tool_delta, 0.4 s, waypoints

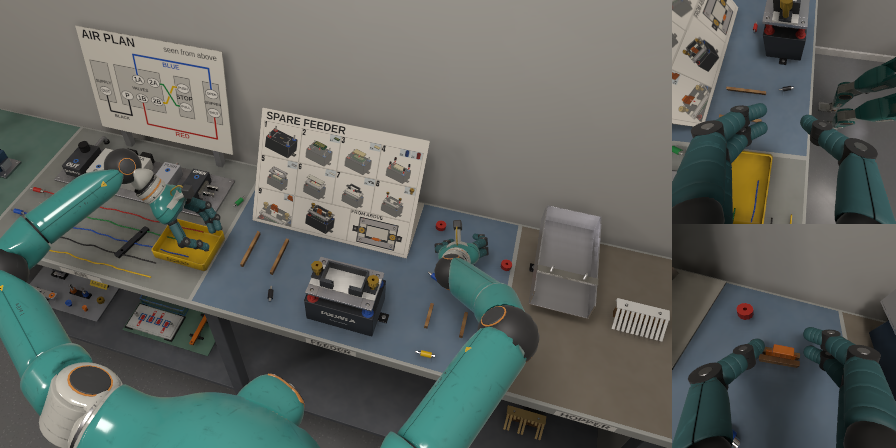R 274 1134 873, 28 57 77, 95 -25 -17, 43, tips 0 -30 146, 12 29 147, -12 30 147. L -314 1010 810, 60 78 -16, -25 -1 -97, 37, tips 0 27 145, 12 -27 147, -12 -26 147. Base. Camera 2054, -2 77 64, 100 3 0

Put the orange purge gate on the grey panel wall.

R488496517500500501500t500500500i500501500m500500500 L501500500500500500501t500501500i500500500m500500500 B500500500
